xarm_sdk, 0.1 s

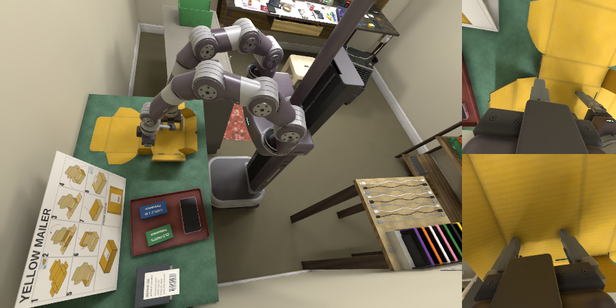R 470 -72 15, 0 0 -100, 100 1 0, 85. L 564 86 106, 17 -3 -99, -1 -100 3, 0. Base. Camera 429 593 946, -24 -47 -85, -97 11 21
right.set_servo_cartesian([470.2, -72.3, 14.8, 179.9, -0.1, 90.6])
right.set_gripper_position(771)
left.set_servo_cartesian([564.0, 85.9, 105.9, 178.1, -9.5, -0.4])
left.set_gripper_position(0)
base.move(0.0, 0.0, 0.0)

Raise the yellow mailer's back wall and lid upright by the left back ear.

right.set_servo_cartesian([469.0, -73.0, 5.1, 179.8, -0.1, 90.4])
right.set_gripper_position(774)
left.set_servo_cartesian([612.4, 82.6, 99.7, 177.6, -13.3, -0.3])
base.move(0.0, 0.1, 0.0)
